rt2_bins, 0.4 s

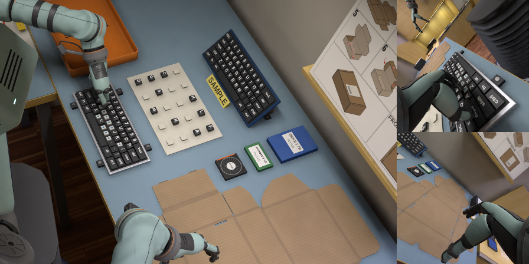R 445 -259 202, 0 0 -100, 100 0 0, 81, tips 13 -10 103, 18 89 104, 3 90 105. L 369 323 17, 1 0 -100, -18 98 0, 13, tips 14 -20 90, 14 -55 92, 5 -36 58. Base. Camera 238 -795 1393, 21 56 -80, 96 -26 7

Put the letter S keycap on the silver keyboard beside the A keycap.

0 128 128 128 128 128 128 0 128 128 128 128 128 128 128 128 128 172 128 142 128 128 128 216 128 127 128 128 127 128 127 128 131 128 128 128
